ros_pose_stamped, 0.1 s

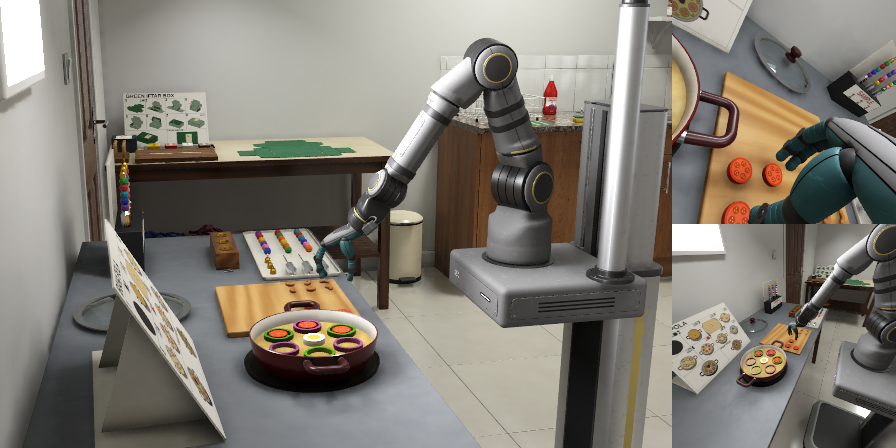R 435 -68 913, 0 0 -100, 82 -57 0, 47, tips 12 9 105, 18 69 106, 3 69 106. Base. Camera 782 1509 1424, -21 -95 -24, -98 21 0
pose: {position: {x: 0.4349, y: -0.0678, z: 0.9135}, orientation: {x: -0.885, y: -0.465, z: 0.000, w: 0.001}}
gripper: {position: 0.0473}
thumb: {thumb_x: 0.0124, thumb_y: 0.0089, thumb_z: 0.1048}
index: {index_x: 0.0180, index_y: 0.0687, index_z: 0.1056}
middle: {middle_x: 0.0029, middle_y: 0.0690, middle_z: 0.1055}
base: {forward: 0.0000, left: 0.0000, turn_left: 0.000}

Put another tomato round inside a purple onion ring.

pose: {position: {x: 0.4600, y: -0.1183, z: 0.9054}, orientation: {x: -0.885, y: -0.465, z: 0.001, w: 0.000}}
gripper: {position: 0.0474}
thumb: {thumb_x: 0.0125, thumb_y: 0.0091, thumb_z: 0.1049}
index: {index_x: 0.0179, index_y: 0.0689, index_z: 0.1056}
middle: {middle_x: 0.0029, middle_y: 0.0692, middle_z: 0.1055}
base: {forward: -0.0001, left: -0.0001, turn_left: 0.000}
